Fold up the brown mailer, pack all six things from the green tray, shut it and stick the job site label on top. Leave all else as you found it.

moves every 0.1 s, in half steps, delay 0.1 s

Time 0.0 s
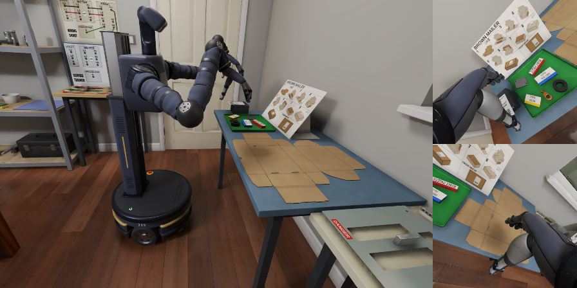C525 R522548471500600500600500499096t515488623i521606624m504606625r487607622l472604602e478550412 L526538576500600500400500501096t515512623i521394624m504394625r487393622l472396602e481542633

hold
R500496500 L500496500
R500484500e500484500 L500484500e500484500
R500466500e500466500 L500466500e500466500
R498454501e501456502 L499454498e502456499
R498446501e504452503 L497446499e503452496
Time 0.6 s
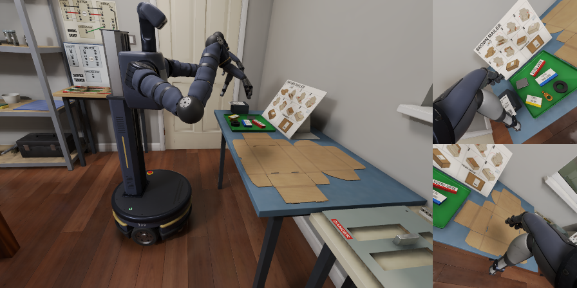C525 R522542471500600500600500499096t515488623i521606624m504606625r487607622l472604602e478547412 L526533576500600500400500501096t515512623i521394624m504394625r487393622l472396602e481539633

R500448500e503452501 L500448500e502452499
R500456500e500456500 L500456500e500456500
R500460500e499458498 L500460500e498458501
R500460500e499458498 L500460500e498458501
R499458498e500460500 L500458500e500460500
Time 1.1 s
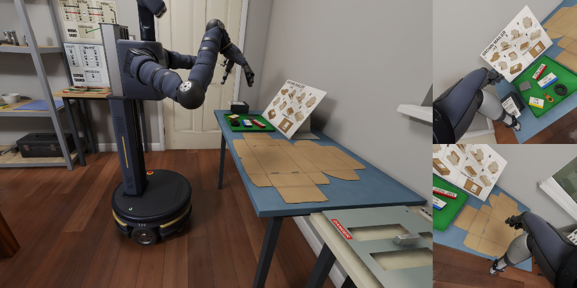C525 R522529471500600500600500499096t515488623i521606624m504606625r487607622l472604602e479534413 L526520576500600500400500501096t515512623i521394624m504394625r487393622l472396602e481526633

R500464500e497464499 L500464500e498464501
R500480500e494474497 L500478500e496474505
hold
R500500500
hold
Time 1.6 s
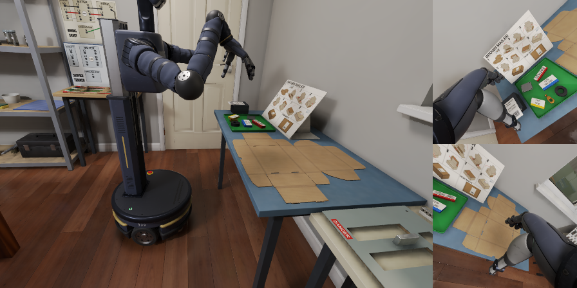C525 R522523471500600500600500499096t515488623i521606624m504606625r487607622l472604602e478526412 L526514576500600500400500501096t515512623i521394624m504394625r487393622l472396602e481518633

hold
hold
B500500499
B500500494
L500500500 B500500487
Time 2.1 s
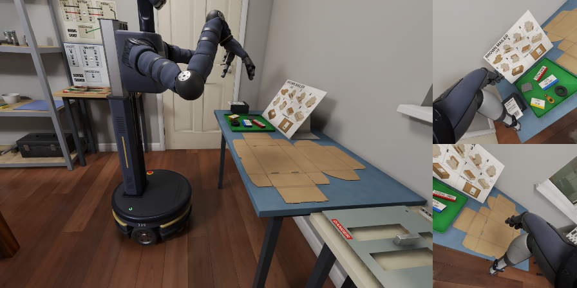C525 R522523471500600500600500499096t515488623i521606624m504606625r487607622l472604602e477526412 L526514575500600500400500501096t515512623i521394624m504394625r487393622l472396602e482518633

B500500479
B500500472
R498500496 B500500465
B500500458
L501500497 B500500452
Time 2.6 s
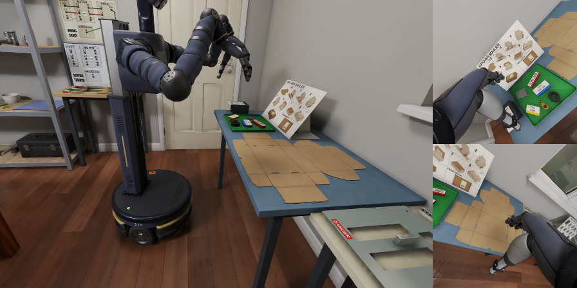C525 R515523457500600500599500487096t515488623i521606624m504606625r487607622l472604602e464526404 L531514561500600500401500513096t515512623i521394624m504394625r487393622l472396602e494518623

B500500446
B500500441
L499498498 B500500436
B500500432
R497498499 B500500428
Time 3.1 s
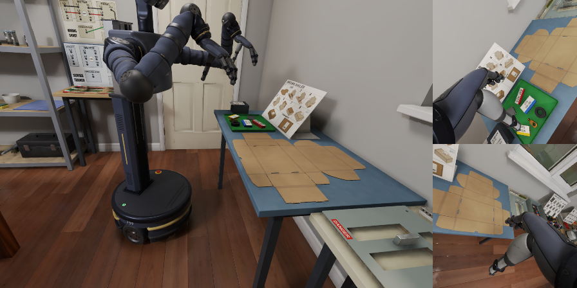C525 R499523435500600500594500467096t515488623i521606624m504606625r487607622l472604602e442526394 L536514533500600500406500533096t515512623i521394624m504394625r487393622l472396602e510518605

B500500424
B500500421
R499500498 B500500420
B500500418
B500500417
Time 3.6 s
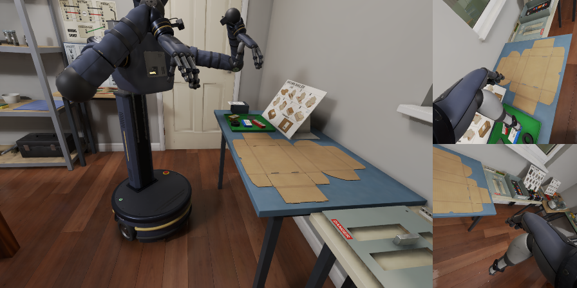C525 R469523410500600500581500441096t515488623i521606624m504606625r487607622l472604602e403526388 L533514493500600500419500559096t515512623i521394624m504394625r487393622l472396602e529518570

B500500416
B500500417
B500500418
L498500501 B500500420
B500500422
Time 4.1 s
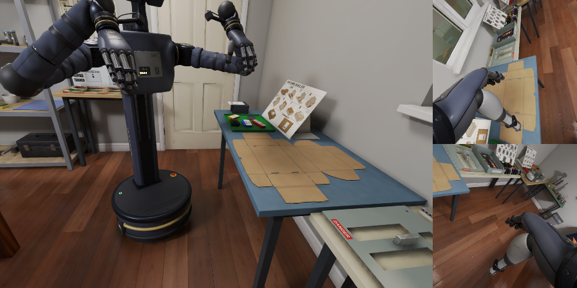C525 R430523395500600500558500419096t515488623i521606624m504606625r487607622l472604602e360526394 L517514453500600500442500581096t515512623i521394624m504394625r487393622l472396602e537518528

B500500425
B500500429
B500500433
B500500438
B500500443
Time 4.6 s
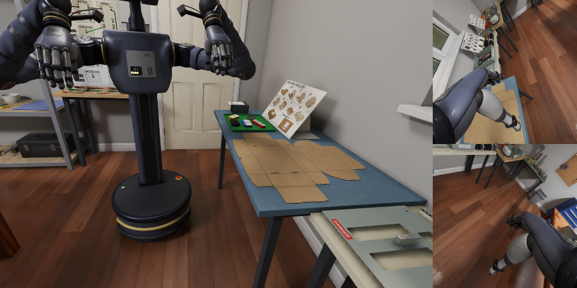C525 R394523392500600500534500406096t515488623i521606624m504606625r487607622l472604602e326526411 L494514424500600500466500594096t515512623i521394624m504394625r487393622l472396602e533518490

R503500501 B500500448
B500500454
L503500501 B500500461
B500500468
R503498501 B500500475
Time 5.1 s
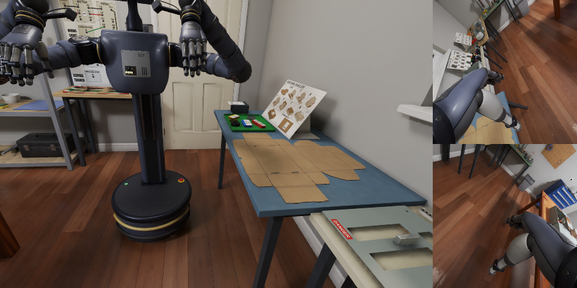C525 R371523395500600500517500401096t515488623i521606624m504606625r487607622l472604602e306526427 L475514409500600500483500599096t515512623i521394624m504394625r487393622l472396602e524518465

L501500502 B500500482
R503500501 L504500503 B500500489
B501500496
B505500500
L500500500 B514500501
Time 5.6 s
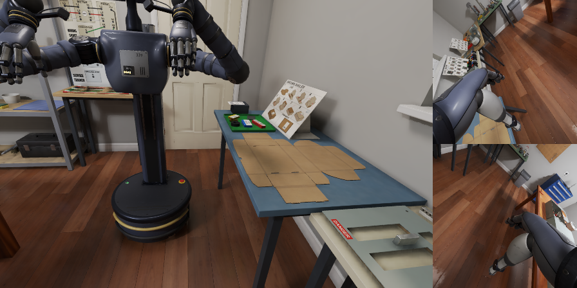C525 R365523397500600500512500401096t515488623i521606624m504606625r487607622l472604602e301526433 L470514406500600500488500599096t515512623i521394624m504394625r487393622l472396602e521518458

B524500500
B533500500
B541500500
B548500500
B554500500
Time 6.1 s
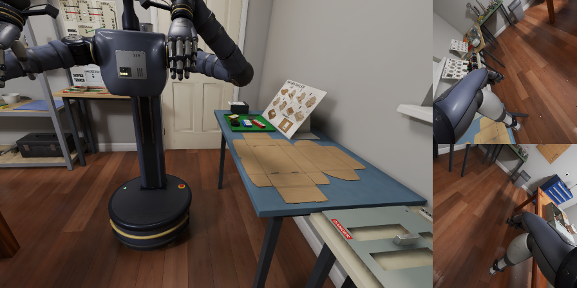C525 R368523377500600500512500401096t515488623i521606624m504606625r487607622l472604602e304526413 L472514387500600500488500599096t515512623i521394624m504394625r487393622l472396602e523518438

B560500500
B564500500
B567500500
B568500500
B568500499
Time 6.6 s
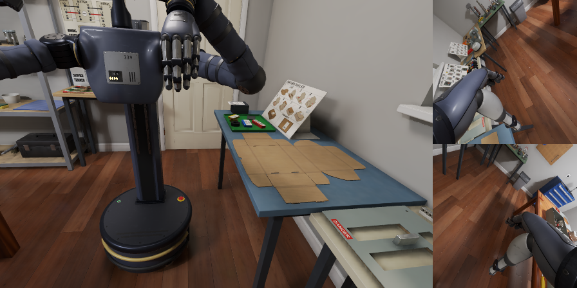C525 R371523346500600500512500401096t515488623i521606624m504606625r487607622l472604602e307526385 L476514355500600500488500599096t515512623i521394624m504394625r487393622l472396602e527518411

B567500499
B565500500
B560500500
B555500500
B549500500
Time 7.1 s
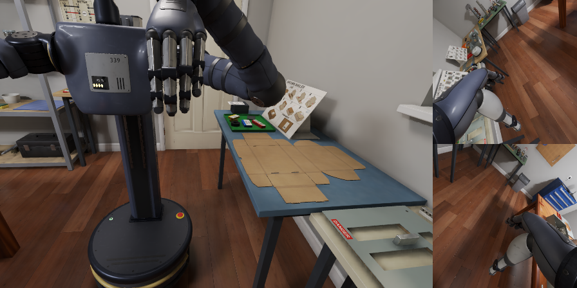C525 R375524310500600500512500401096t515488623i521606624m504606625r487607622l472604602e311526350 L480514320500600500488500599096t515512623i521394624m504394625r487393622l472396602e531518375

B542500500
R499498503 B533500500
B524500500
B515500500
B507500500
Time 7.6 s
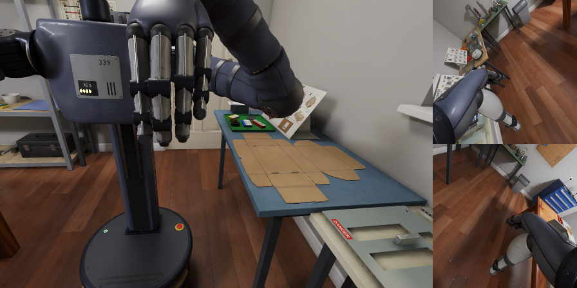C525 R378524291500600500512500401096t515488623i521606624m504606625r487607622l472604602e314526329 L482514301500600500488500599096t515512623i521394624m504394625r487393622l472396602e533518354

B501500503
B499500509
B499500517
L502500499 B500500525
R504500498 B500500531
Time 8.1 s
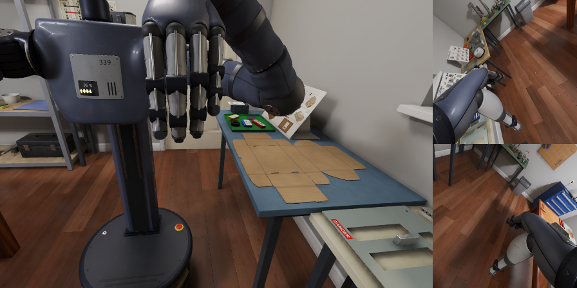C525 R383523290500600500516500401096t515488623i521606624m504606625r487607622l472604602e318526323 L487514304500600500484500599096t515512623i521394624m504394625r487393622l472396602e536518358

L503500501 B500500537
B500500543
B500500549
R503500501 B500500555
L503500501 B500500560
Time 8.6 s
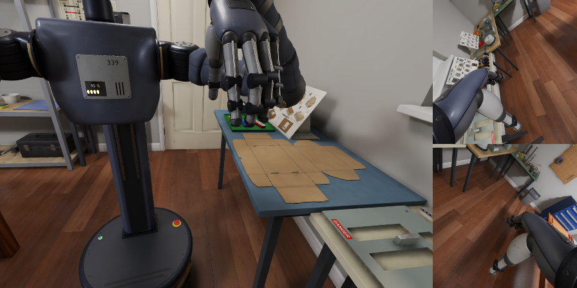C525 R403523287500600500531500405096t515488623i521606624m504606625r487607622l472604602e331526311 L504514316500600500469500595096t515512623i521394624m504394625r487393622l472396602e543518374

B500500564
B500500568
B500500572
B500500576
B500500578
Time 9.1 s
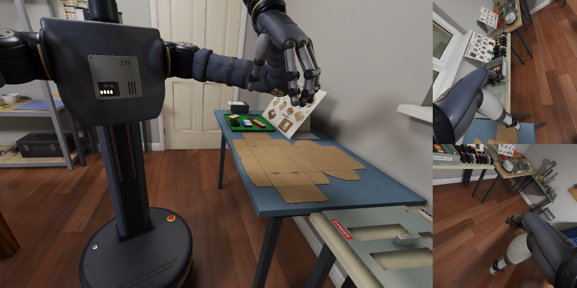C525 R437523288500600500554500416096t515488623i521606624m504606625r487607622l472604602e360526294 L527514343500600500446500584096t515512623i521394624m504394625r487393622l472396602e550518408

B500500580
L499500503 B500500582
B500500584
B500500584
B500500584
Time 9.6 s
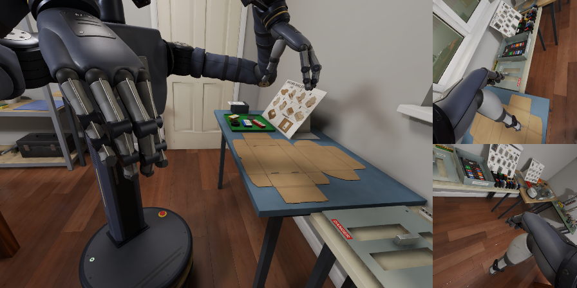C525 R476523302500600500578500437096t515488623i521606624m504606625r487607622l472604602e401526283 L544514381500600500422500563096t515512623i521394624m504394625r487393622l472396602e546518450

B500500583
B500500582
B500500579
B500500577
B500500574
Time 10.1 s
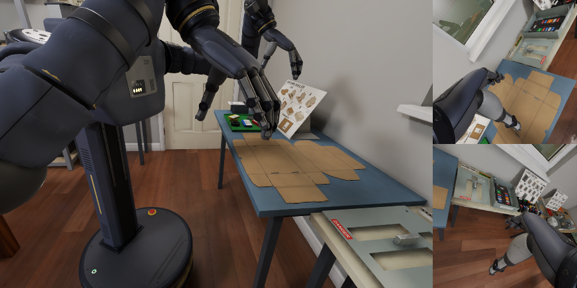C525 R511523329500600500594500466096t515488623i521606624m504606625r487607622l472604602e451526288 L549514427500600500406500534096t515512623i521394624m504394625r487393622l472396602e525518496

B500500571
B500500566
B500500562
B500500557
B500500551
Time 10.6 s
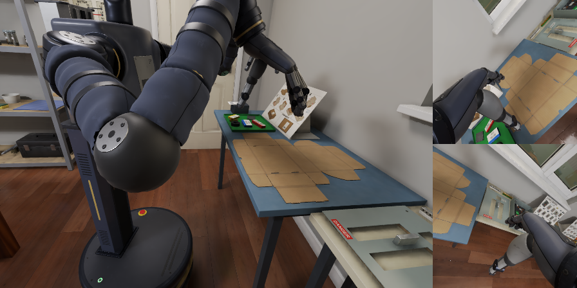C525 R530523356500600500600500491096t515488623i521606624m504606625r487607622l472604602e481526301 L542514460500600500400500509096t515512623i521394624m504394625r487393622l472396602e502518521

L501500497 B500500545
B500500540
R499500498 B500500534
L499498498 B500500527
R499500498 B500500520
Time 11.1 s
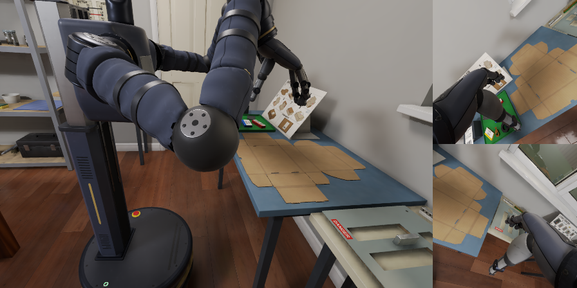C525 R538523373500600500600500505096t515488623i521606624m504606625r487607622l472604602e497526312 L535514478500600500400500495096t515512623i521394624m504394625r487393622l472396602e487518532

B500500513
R498500496 L501500497 B500500506
hold
hold
hold
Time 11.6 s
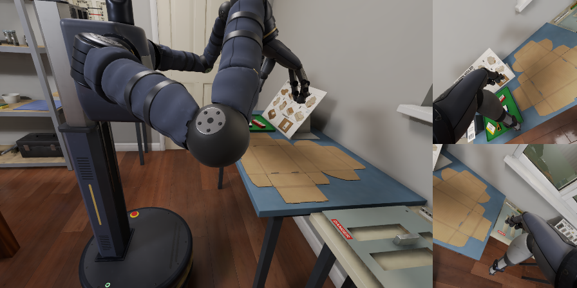C525 R538523376500600500600500508096t515488623i521606624m504606625r487607622l472604602e500526313 L534514481500600500400500492096t515512623i521394624m504394625r487393622l472396602e484518534

hold
Lt501499500i500499500
Lt524485503i501491496m500495499r500499500
Lt552455494i503480490m500483497r499490497l499497498
Lt559426475i505465475m500470490r497479491l496495496
Lt531410456i505468474m500462481r496475486l491488490
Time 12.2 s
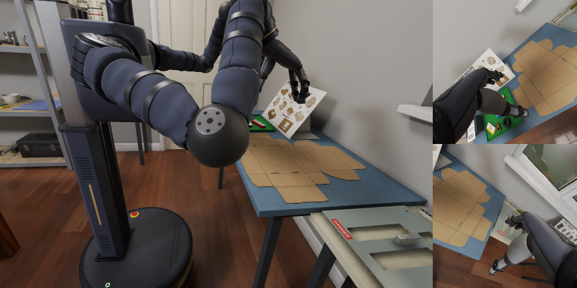C525 R538523376500600500600500508096t515488623i521606624m504606625r487607622l472604602e500526313 L534514481500600500400500492083t565474619i524377615m504377622r486383619l471394602e484518534

Lt495425457i503481482m500475486r496474481l489482483
Lt479455473m500486489
Lm501493493r499489490l496491490
Lt492494497i501497496r499495495l498497496
Rt502501500i500501500 Lt494496499l499498497
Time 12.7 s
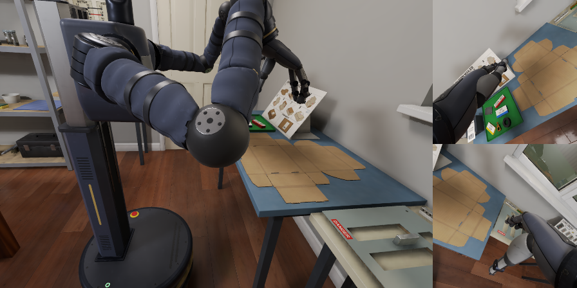C525 R538523376500600500600500508096t515488623i521606624m504606625r487607622l472604602e500526313 L534514481500600500400500492030t560400576i526360601m504349604r483356599l461379588e484518534

Rt524515503i501509496m500505499r500501500 Lm500499499
Rt552545494i502520490m500517497r499510496l499503498
Rt558574475i505535475m500530490r498521491l496505496 Lt499499499
Rt531590456i505532474m500538481r496526486l491512490 Lt501500499
Rt495575457i504519482m501529481r496526482l489518483
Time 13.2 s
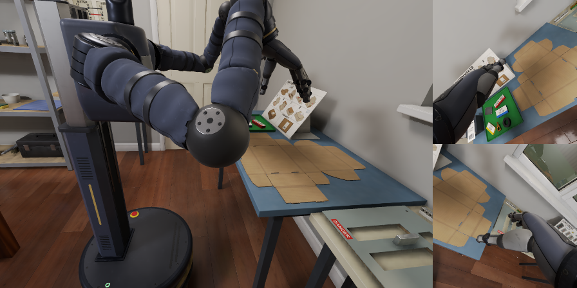C525 R538523376500600500600500508074t574541612i524630611m504629620r486622616l470606601e500526313 L534514481500600500400500492028t556396575i527360601m505346602r482355597l461379588e484518534

Rt480545473m501515488 Lt499500500
Rt483519490i501504495m500506493r498511489l496509490 Lt499500500
Rt491507497i500503496m500503497l498503496
R507510501499498503500t493503499l499502497e497498495 L505512504499500503500e492500507
R528540505498494508500t496502499i500503496e491490484 L521546513500504509500e471498523
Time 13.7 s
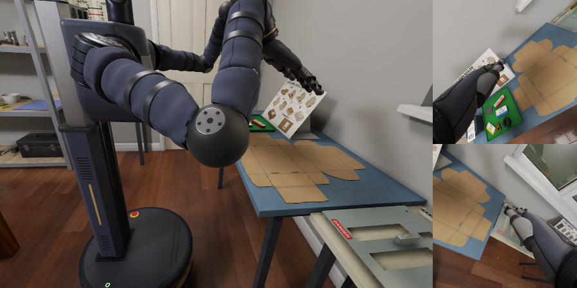C525 R539523376500600500600500508030t559602576i526640601m504653602r482645598l461620589e500526313 L534514481500600500400500492028t555396574i527360601m505346602r482355597l461379588e484518534

R547566511497490515500t499501499e489482481 L534578525500506516500e459494534
R554578511496490518500t498502499e494484489 L540590531499506519500e465496528
R556578510496490518500t499501499e506502506 L542592531499506519500e481510511
R556578510496490518500t501500499e512518521 L542592530501508518500i500497496e493522504
R556580510496488518500t501500500 L542592530501508518500e498530496
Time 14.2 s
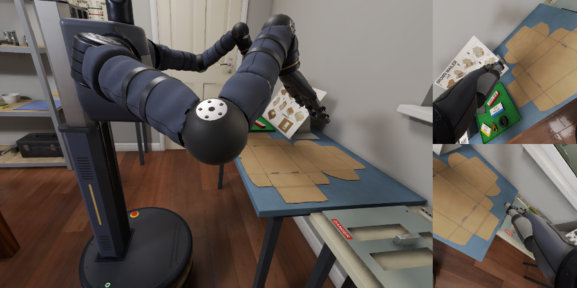C525 R551542378484599496597516516028t556604574i526640601m504654602r482645597l461620588e499524312 L543535487484599501401484498028t555396574i527360601m505346602r482355597l461379588e477518540

R556580510496488518500t499500500 L542592530501506518500
R555580513495490516500t499500500 L541592528501506518500
R555580513495490516500t501500500 L541590528500506516500
R555580513495488516500t499501500 L539590529500506516500
R554580511495488516500 L539590529501506518500
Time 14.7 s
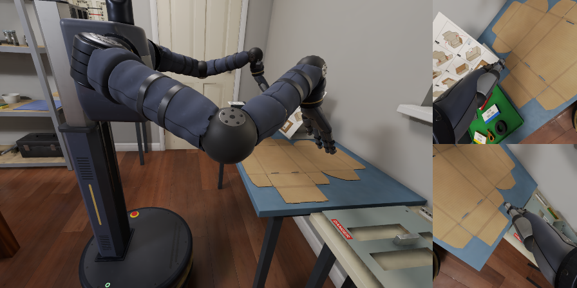C525 R566563381468594489591534525028t557604574i526640601m504654602r482645597l461621588e505530322 L554560495466594502406466504028t555396574i527360601m505346602r482355597l461379588e480526536

R554578511495490516500t501500500 L541590528501508518500
R557580512498490517500 L541592528501508518500
R550570511497490515500 L534580525502506515500
R527540508t499500500 L518544513
L505510504
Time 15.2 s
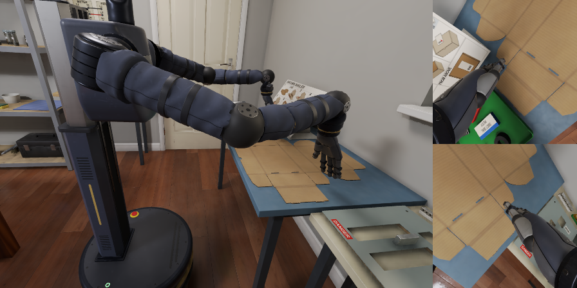C525 R579584384454587482581550532029t558603574i526640601m504654602r482645597l461621588e513532344 L563584503451587505413451510028t555396574i527360601m505346602r482355597l461379588e489533524

hold
hold
Rt497501500 L502500499500500500500
Rt499501500
R501502502t501500500
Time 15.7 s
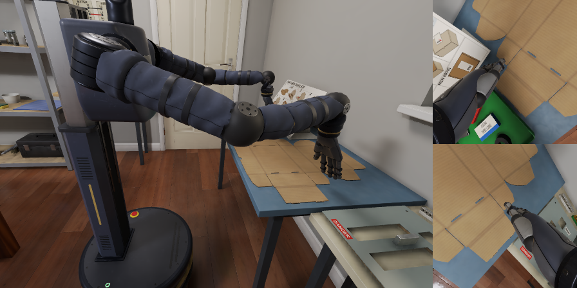C525 R579583384455587482581548532028t555604574i526641601m504654602r482645597l461621588e513532344 L563584503452587505413451510028t555396574i527360601m505346602r482355597l461379588e489533525

Rt501500500
hold
R501500502t500499500
Rt501499500
Rt499500500
